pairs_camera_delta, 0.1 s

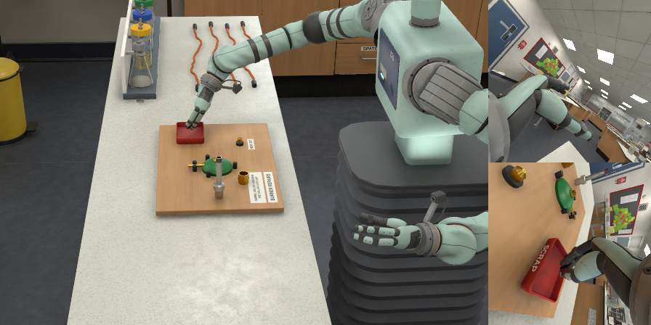R -151 -112 2327, -50 70 51, -18 49 -85, 4, tips 12 31 105, 21 46 106, 5 49 105. L 216 113 1498, -95 -25 19, 24 -20 95, 81, tips 13 10 103, 18 -89 104, 3 -89 105. Base. Camera 1145, 1 -86 -51

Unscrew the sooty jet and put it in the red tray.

R: position x=-1 y=+12 z=+8 rotation rx=+0.1 ry=+0.0 rz=+0.1 grip=-4 thumb thumb_x=+1 thumb_y=+10 thumb_z=-3 index index_x=-2 index_y=-6 index_z=-2 middle middle_x=+0 middle_y=-6 middle_z=-3 | L: position x=+0 y=+0 z=+0 | base forward=+0 left=+0 turn_left=+0.0
